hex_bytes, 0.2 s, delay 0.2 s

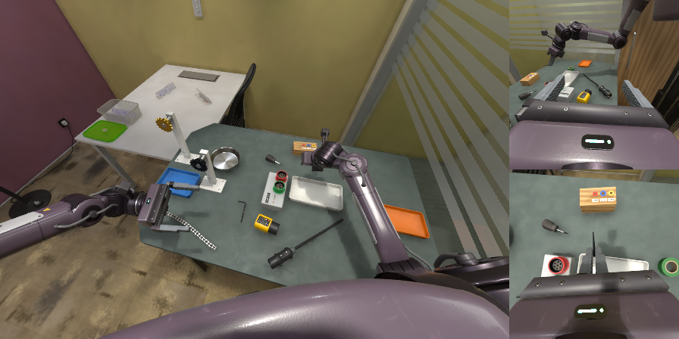R 232 594 506, 3 82 57, 100 0 -6, 5. L -180 486 244, 100 8 -4, -5 9 -99, 110. Base. Head -11 52. Camera 748, 0 79 62, 100 0 0

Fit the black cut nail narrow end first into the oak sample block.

8017FC7FF800800800FFB7FF8007FB80080080000092A7C7895800800
